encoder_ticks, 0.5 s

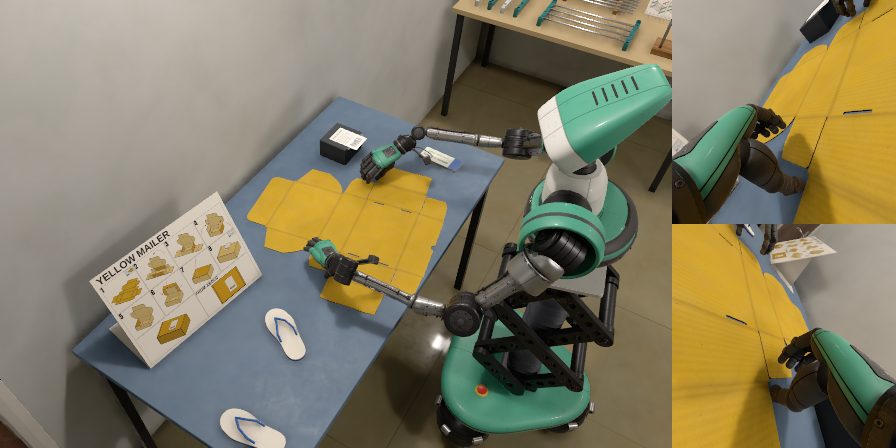R joints 39 34 -27 73 79 -46 -64, 638 -210 22, 37 12 -92, 51 80 31, 33, tips 14 24 124, 21 72 125, 4 72 125, -12 72 122, -28 74 109. L joints 39 24 -16 68 68 -51 -57, 660 205 31, 32 -16 -93, -63 69 -34, 78, tips 14 -1 125, 21 -94 126, 4 -94 125, -12 -95 122, -28 -95 107. Torso joints 247. Base. Camera 207 1252 1462, 24 -62 -74, -93 -37 0
2488,2431,1736,2875,2951,1522,1319,33,14,24,124,21,72,125,4,72,125,-12,72,122,-28,74,109,2491,2321,1868,2826,2821,1464,1403,78,14,-1,125,21,-94,126,4,-94,125,-12,-95,122,-28,-95,107,247,0,0,2048

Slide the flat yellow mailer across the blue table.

2379,2503,1758,3027,2936,1547,1389,39,18,18,125,21,71,126,4,72,125,-12,72,122,-27,74,109,2377,2370,1892,2981,2811,1464,1467,84,18,5,124,21,-94,126,4,-94,125,-12,-95,122,-28,-96,107,247,0,0,2048
